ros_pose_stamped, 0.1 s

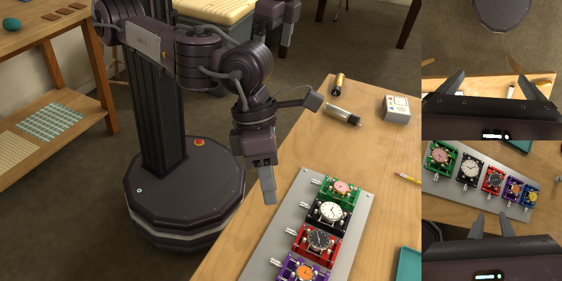R 558 -359 901, 38 -11 -92, 49 -82 31, 30. L 371 -62 974, 0 0 -100, 0 100 0, 110. Camera 715 -710 1344, -47 58 -67, 78 63 0
right_pose: {position: {x: 0.5579, y: -0.3592, z: 0.9006}, orientation: {x: 0.937, y: 0.282, z: 0.171, w: 0.112}}
right_gripper: {position: 0.0300}
left_pose: {position: {x: 0.3707, y: -0.0619, z: 0.9743}, orientation: {x: 0.000, y: -1.000, z: -0.001, w: 0.001}}
left_gripper: {position: 0.1100}

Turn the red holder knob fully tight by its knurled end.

right_pose: {position: {x: 0.5693, y: -0.3517, z: 0.8925}, orientation: {x: 0.959, y: 0.204, z: 0.167, w: 0.104}}
left_pose: {position: {x: 0.3707, y: -0.0620, z: 0.9745}, orientation: {x: 0.000, y: -1.000, z: 0.000, w: 0.000}}
